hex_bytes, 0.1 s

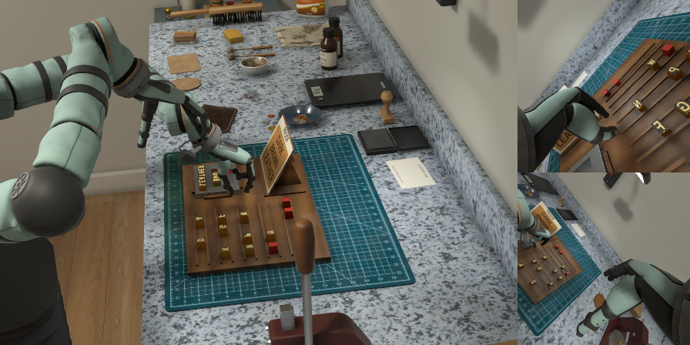R -181 626 1247, 0 100 0, 96 0 27, 81, tips 13 -10 103, 18 89 104, 3 90 105. L -98 889 1518, 0 100 1, -99 0 -13, 10, tips 13 -23 104, 13 -55 105, 5 -36 61. Base. Camera 952, -3 49 87, 100 6 0

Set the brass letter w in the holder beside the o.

8008008008008008000008008008008008008008008008008F67AD8057F27F980BE09800800800800800800800800800800800800
